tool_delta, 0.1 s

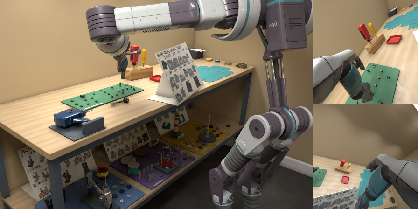R 165 17 1769, 0 100 0, -43 0 90, 119, tips 21 -14 152, 30 130 154, 6 130 155. L -185 485 1659, -3 99 12, 19 12 -97, 31, tips 24 -23 136, 24 -93 138, 8 -55 93. Base. Camera 584, 1 37 93, 100 -3 0

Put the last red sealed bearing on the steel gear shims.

R500500500500500500500t500500500 L506467512497500506489t501491497i501509497m500500500 B500500500
